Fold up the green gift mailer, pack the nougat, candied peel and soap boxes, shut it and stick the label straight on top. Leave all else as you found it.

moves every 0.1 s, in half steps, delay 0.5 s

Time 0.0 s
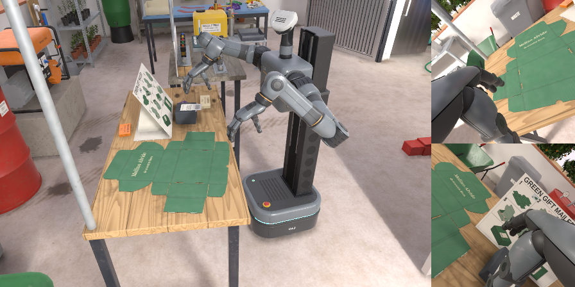C534 R470659614500600500403500475096t517487622i529606624m506607625r482607621e489630709 L521657507500600500597500526096t517513622i529394623m506393625r482393621e611670519

hold
R500496500 L500496500
R500488500e500488500 L500488500e500488500
R500476500e500476500 L500476500e500476500
R501466501e500466500 L501466501e500466500
R501458501e500460500 L501456501e499460499
R500450500e501456499 L500450500e497454497
R500456500e500460500 L500458500e499460499
R500462500e500462500 L500462500e500462500
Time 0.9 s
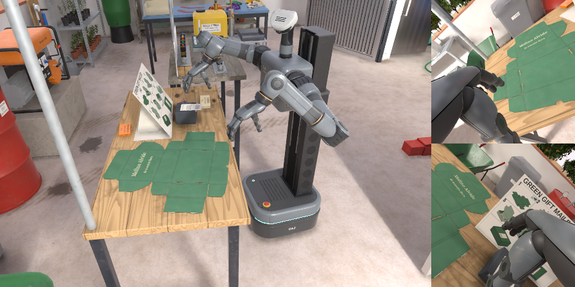C534 R470658614500600500403500475096t517487622i529606624m506607625r482607621e489629709 L521656507500600500597500526096t517513622i529394623m506393625r482393621e611669519

R500462500e500462500 L500462500e500462500
R500462500e500462500 L500462500e500462500
R500460500e500462500 L500460500e500462500
R500462500e500462500 L500460500e500462500
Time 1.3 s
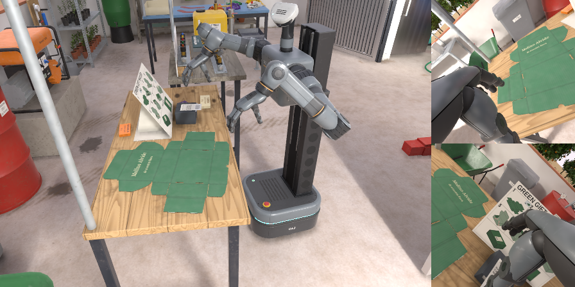C534 R470647614500600500403500475096t517487622i529606624m506607625r482607621e489619708 L521645507500600500597500526096t517513622i529394623m506393625r482393621e611658519

R500464500e500462500 L501462501e500462500
R500464500e500464500 L501464501e501464501
R500460500e500462500 L500462500e500462500
R501462501e500462500 L500462500e500462500
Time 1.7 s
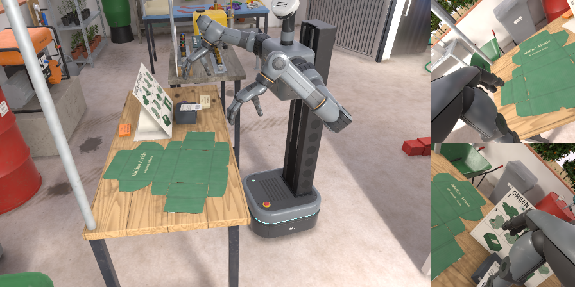C534 R470640614500600500403500475096t517487622i529606624m506607625r482607621e489613708 L521638507500600500597500526096t517513622i529394623m506393625r482393621e611652519

R501462501e500462500 L500462500e500462500
R500462500e500462500 L500462500e500462500
R500462500e500462500 L500462500e500462500
R500462500e500462500 L500462500e500462500
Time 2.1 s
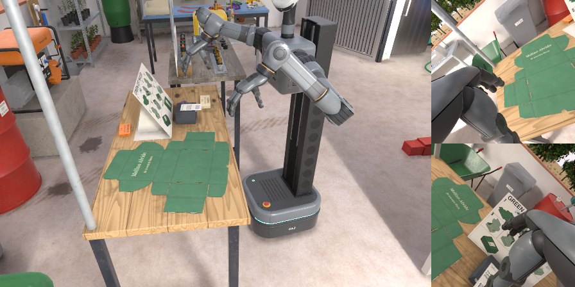C534 R470630614500600500403500475096t517487622i529606624m506607625r482607621e489602708 L521628507500600500597500526096t517513622i529394623m506393625r482393621e611642519

R500464500e500462500 L500464500e501464501
R499462501e500460500 L500462500e501462501
R500464500e499460501 L500464503e503462503
R501472501e500466503 L500472503e504468504
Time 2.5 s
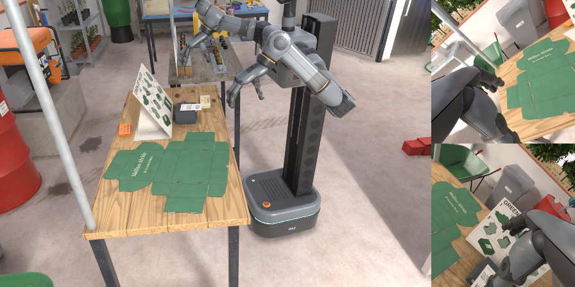C534 R470622614500600500403500475096t517487622i529606624m506607625r482607621e489594708 L521620507500600500597500525096t517513622i529394623m506393625r482393621e611633519

R501486501e499480501 L500486500e504484502
hold
hold
hold
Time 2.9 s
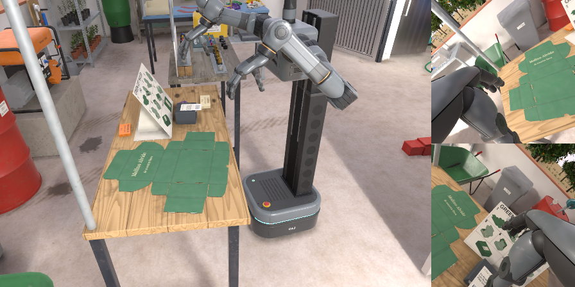C534 R470614614500600500403500475096t517487622i529606623m506607625r482607621e489585708 L521612507500600500597500526096t517513622i529394623m506393625r482393621e611625519

hold
hold
B500500501
B500500506
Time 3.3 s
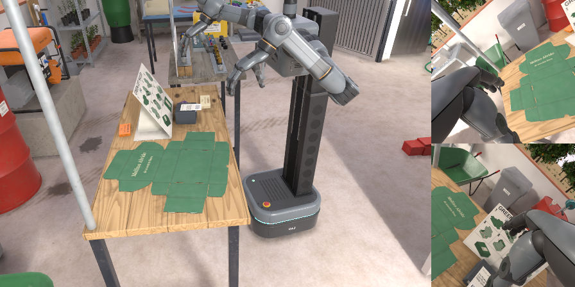C534 R470613614500600500403500475096t517487622i529606624m506607625r482607621e489583709 L521611507500600500597500525096t517513622i529394623m506393625r482393621e611623519

B500500513
B500500522
B500500530
R502498496 L504498499 B500500537
B500500543
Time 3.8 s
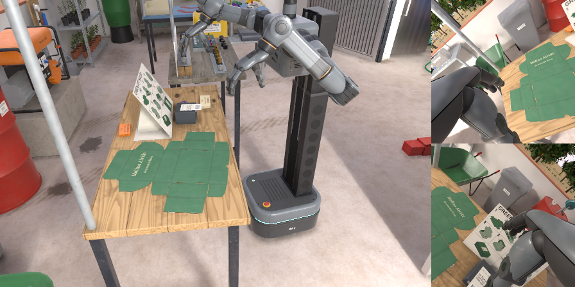C534 R470612614500600500403500475096t517487622i529606624m506607625r482607621e489583709 L521610507500600500597500526096t517513622i529394623m506393625r482393621e611623519

B500500548
B500500554
L501500499 B500500559
B500500565
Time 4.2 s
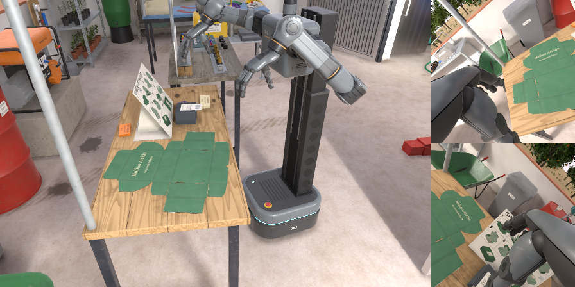C534 R473612604500600500406500467096t517487622i529606624m506607625r482607621e484583699 L533610501500600500594500534096t517513622i529394623m506393625r482393621e622623521

L503500500 B500500570
B500500574
R503500500 B500500578
B500500581
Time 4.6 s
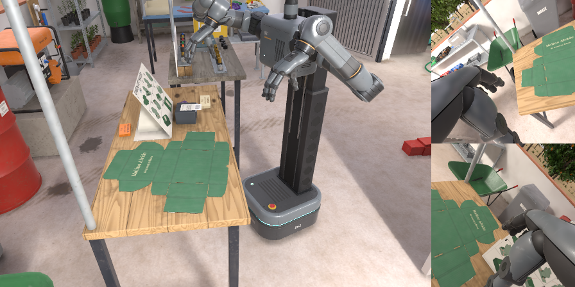C534 R480612588500600500411500454096t517487622i529606623m506607625r482607621e478583686 L553610495500600500589500546096t517513622i529394623m506393625r482393621e636623525

B500500583
B500500584
B500500585
L501498501 B500500586
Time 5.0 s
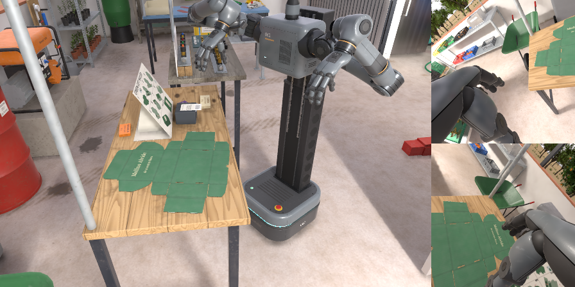C534 R494612565500600500423500437096t517487622i529606623m506607625r482607621e472583662 L586610489500600500577500564096t517513622i529394623m506393625r482393621e659623536

B500500586
B500500585
B500500583
B500500580
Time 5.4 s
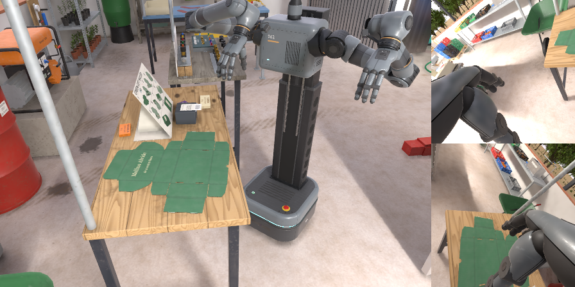C534 R517612543500600500440500420096t517487622i529606623m506607625r482607621e472583632 L624610492500600500559500581096t517513622i529394623m506393625r482393621e683623556

L499500501 B500500577
B500500574
B500500570
B500500565
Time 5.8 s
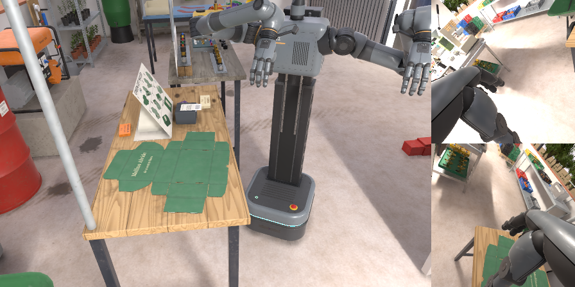C534 R545612527500600500463500407096t517487622i529606623m506607625r482607621e479583602 L662610505500600500537500593096t517513622i529394623m506393625r482393621e703623581

B500500559
B500500554
B500500547
R497500500 L499500499 B500500541
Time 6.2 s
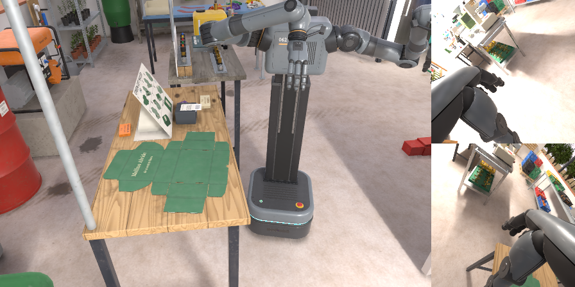C534 R573612519500600500485500401096t517487622i529606624m506607625r482607621e492583576 L692610524500600500515500599096t517513622i529394623m506393625r482393621e715623608

L497500497 B500500534
B500500527
B500500520
R497500500 B500500513
